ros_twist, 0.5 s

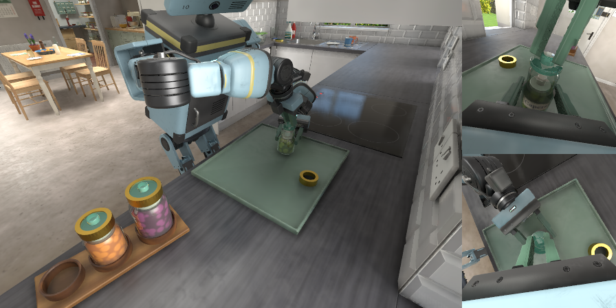R 462 -3 1038, 11 45 -88, 97 -26 -1, 20. L 460 -7 967, 22 -94 -26, -97 -22 0, 59. Base. Camera 742 -659 1381, -53 63 -57, 78 63 -2

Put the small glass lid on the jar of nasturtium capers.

right_twist: {linear: {x: 0.001, y: 0.003, z: -0.020}, angular: {x: 0.00, y: 0.00, z: 0.00}}
right_gripper: {position: 0.015}
left_twist: {linear: {x: 0.000, y: 0.000, z: 0.000}, angular: {x: 0.00, y: 0.00, z: 0.00}}
left_gripper: {position: 0.053}
cmd_vel: {linear: {x: 0.000, y: 0.000}, angular: {z: 0.000}}
